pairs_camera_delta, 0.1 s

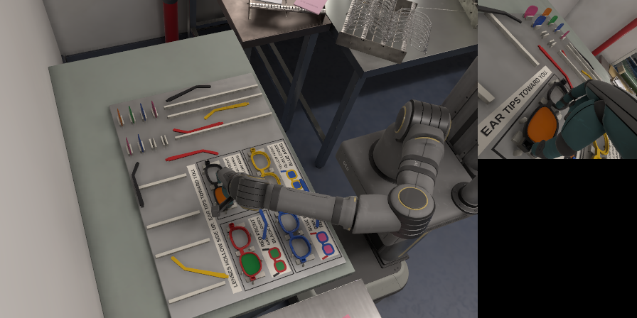R -37 84 1176, -9 52 85, -35 -82 46, 40, tips 13 3 104, 13 75 106, 5 36 62. Base. Camera 1088, 9 -52 -85

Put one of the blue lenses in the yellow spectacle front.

position x=-8 y=-6 z=-11 rotation rx=-1.7 ry=-1.3 rz=+0.3 grip=+1 thumb thumb_x=+0 thumb_y=+0 thumb_z=+0 index index_x=+0 index_y=+0 index_z=+0 middle middle_x=+0 middle_y=+0 middle_z=+0 | base forward=+0 left=+0 turn_left=+0.0
